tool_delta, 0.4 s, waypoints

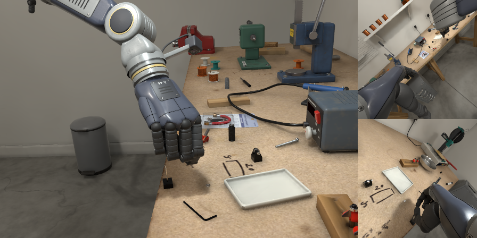R -10 257 493, 2 100 -3, 49 -3 -87, 0, tips 17 39 106, 19 53 108, 6 43 74, -10 41 66, -22 39 59. L -355 18 998, 4 100 -8, -95 6 32, 96, tips 15 12 123, 21 -106 124, 4 -106 125, -13 -107 122, -28 -104 102. Camera 298, -2 35 94, 100 7 0

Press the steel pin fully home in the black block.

R473483503500500497500t501505498i500497498m500500498r500500498l501500498 L500500500500500500500
